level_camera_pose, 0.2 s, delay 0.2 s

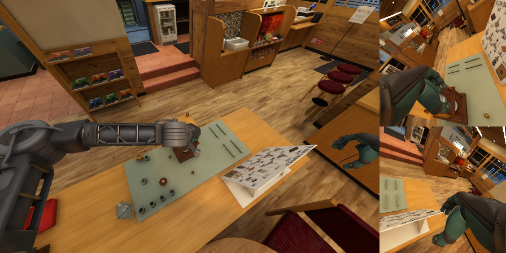R 529 404 192, 0 100 0, 32 0 95, 62, tips 15 8 125, 23 85 126, 6 85 126, -10 41 66. L 8 508 309, -8 100 5, -53 0 -85, 35, tips 15 -22 124, 24 -72 125, 6 -72 125, -10 -40 66. Head 13 52. Camera 815, 0 78 62, 100 0 0
R632601298500600500532500595062t500500500i500500500m500500500r500500500 L502627327492600505447500415035t500500500i500500500m500500500r500500500 E500500

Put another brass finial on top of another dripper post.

L503651318493600506438500421035t500501500m500499500 E499500
